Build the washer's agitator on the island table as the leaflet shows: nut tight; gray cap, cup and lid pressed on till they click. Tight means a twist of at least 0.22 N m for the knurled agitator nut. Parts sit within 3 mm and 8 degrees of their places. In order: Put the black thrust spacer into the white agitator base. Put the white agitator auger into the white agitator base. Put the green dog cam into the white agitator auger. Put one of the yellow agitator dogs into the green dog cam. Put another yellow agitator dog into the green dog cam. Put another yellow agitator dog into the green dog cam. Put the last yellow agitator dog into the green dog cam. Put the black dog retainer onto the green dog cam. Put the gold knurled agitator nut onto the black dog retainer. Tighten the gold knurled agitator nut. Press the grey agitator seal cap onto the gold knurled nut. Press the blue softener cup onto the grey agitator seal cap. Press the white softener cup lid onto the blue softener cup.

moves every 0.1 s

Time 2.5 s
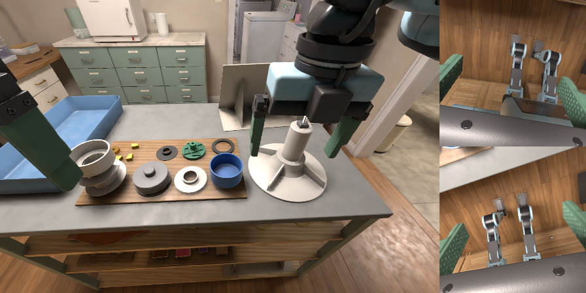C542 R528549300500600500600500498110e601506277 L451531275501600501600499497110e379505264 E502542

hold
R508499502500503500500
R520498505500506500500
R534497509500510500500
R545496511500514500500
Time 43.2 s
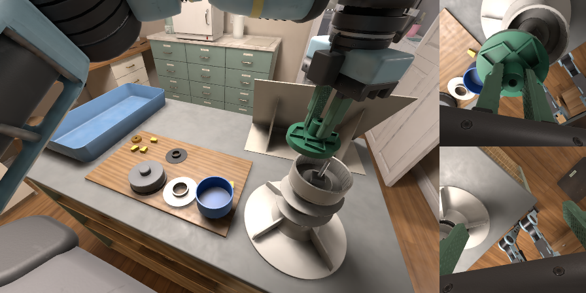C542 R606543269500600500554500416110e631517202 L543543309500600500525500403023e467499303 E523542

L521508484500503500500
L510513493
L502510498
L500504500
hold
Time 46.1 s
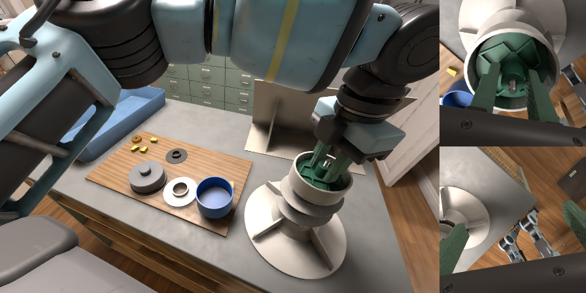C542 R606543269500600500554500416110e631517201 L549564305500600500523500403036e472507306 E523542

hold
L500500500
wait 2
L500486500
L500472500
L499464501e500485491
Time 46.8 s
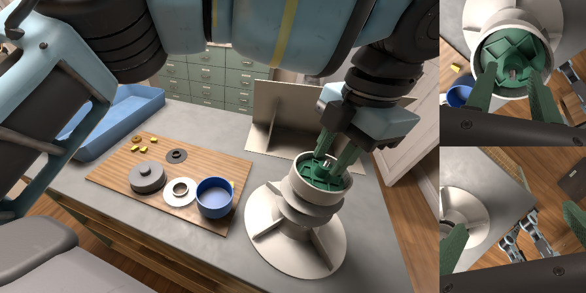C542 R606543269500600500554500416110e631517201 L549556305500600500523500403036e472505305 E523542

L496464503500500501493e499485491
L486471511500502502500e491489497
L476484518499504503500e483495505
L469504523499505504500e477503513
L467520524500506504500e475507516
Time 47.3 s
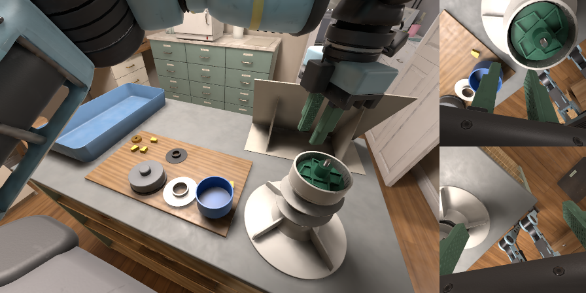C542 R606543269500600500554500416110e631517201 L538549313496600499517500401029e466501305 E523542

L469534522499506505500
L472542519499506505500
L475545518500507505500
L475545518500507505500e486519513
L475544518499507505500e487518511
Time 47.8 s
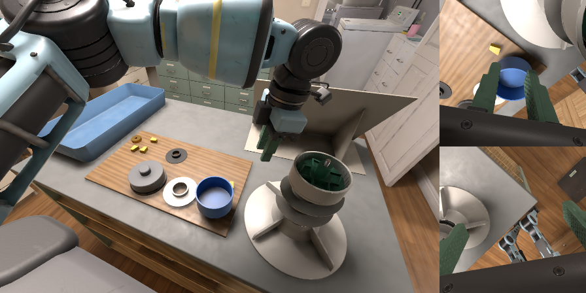C542 R606543268500600500554500416110e631517201 L523571324487599500504500400029e455510314 E523542

L474545518500506505500e488520511
L476544517500506505500e489521510
L479540515500505504500e492519508
L486532510500503502500e495515506
L493524504500502501500e499512504
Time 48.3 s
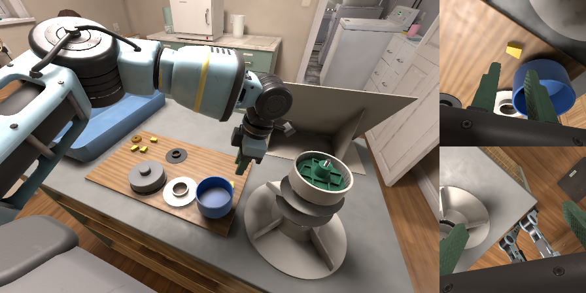C542 R606543269500600500554500416110e631517201 L513593331480598501496500400029e450521319 E523542

L499513501e501505501
Le501501500
hold
hold
L498510499
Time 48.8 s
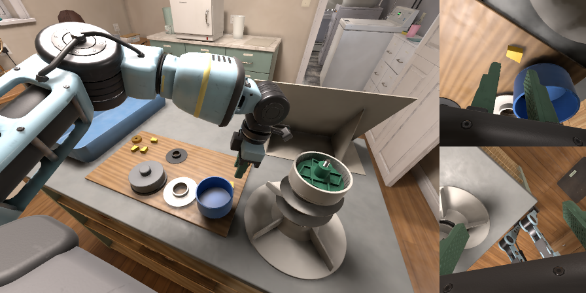C542 R606543269500600500554500416110e631517202 L513595332480598501495500400029e450522319 E523542

L497519499
L496524499
L495523499
L496521499
L496519499
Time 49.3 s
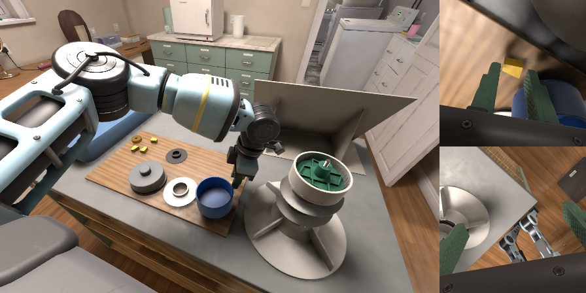C542 R606543269500600500554500416110e631517201 L511607331479598501495500400029e450528321 E523542

L496517500
L497514500
L499508500
hold
L500500500
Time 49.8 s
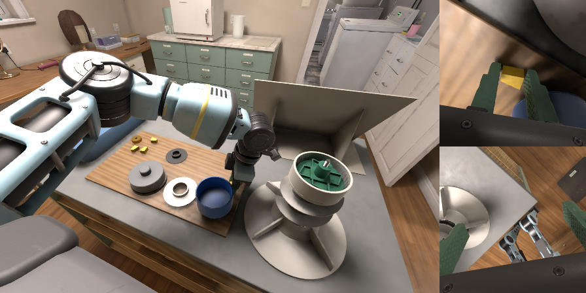C542 R606543269500600500554500416110e631517201 L510612331479598501495500400029e449532321 E523542

L500500500500500500490
hold
hold
hold
L500500500500500500493
L500500500500500500504
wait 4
L500487500e499490499
L500473500e497481497
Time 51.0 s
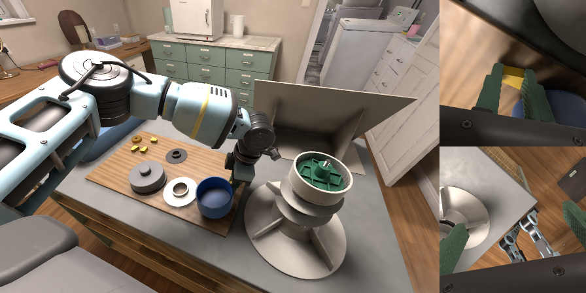C542 R606543269500600500554500416110e631517201 L510611331479598501495500400023e449530321 E523542

L501464500
L501462499
L503460498500501500500
L506462496500502501500
L510461493500503501500e507481493
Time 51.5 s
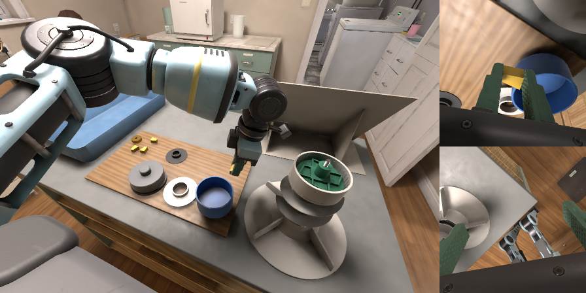C542 R606543269500600500554500416110e631517201 L511590330480598501494500400023e448520319 E523542

L514460491500504500500e511478491
L519460487500506500500e515478489
L524460484500507500500
L527460482500508500500
L528461481500509500500
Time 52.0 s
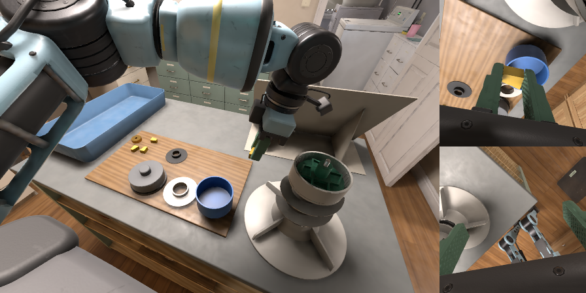C542 R606543269500600500554500416110e631517201 L522567322480598504482500402023e457509313 E523542

L529464480500509500500
L531468479500508500500e530486481
L534479477500508500500e533491480
L534492476500508500500e533498482
L526506482500506500500e525504488
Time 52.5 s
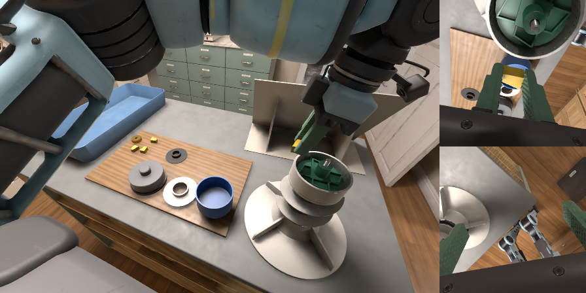C542 R606543269500600500554500416110e631517202 L539554310480598507467500406023e473504303 E523542

L516514490500503500500
L507519496
L502518498
L500512499500501500500
hold
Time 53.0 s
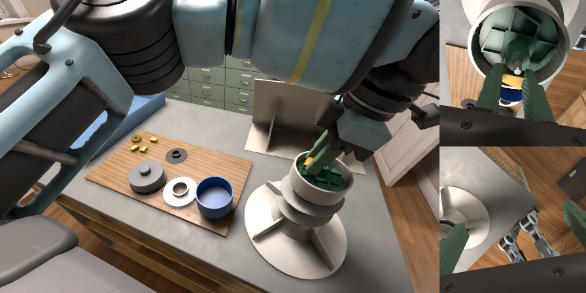C542 R606543268500600500554500416110e631517201 L544561307480598507463500407023e477508303 E523542

hold
L500500500
hold
L501501500
hold
L501502500
L500504500
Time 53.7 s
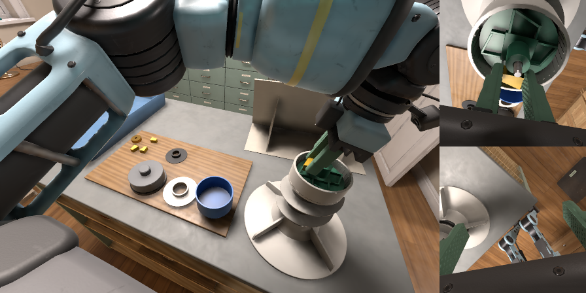C542 R606543268500600500554500416110e631517201 L544562307480598508463500407023e478508303 E523542

L500506500
L500507500
L500506500
L500505500
hold
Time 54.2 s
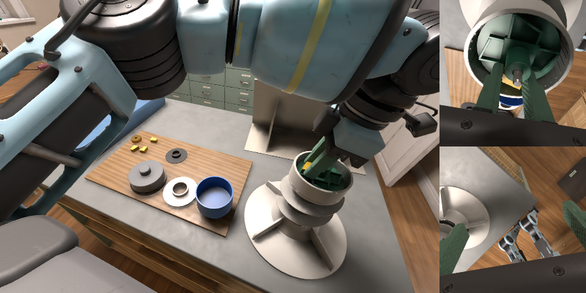C542 R606543269500600500554500416110e631517202 L544565307481598508463500407023e478509304 E523542

hold
hold
L500500500
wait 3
L500500500500500500510
L500500500500500500507
hold
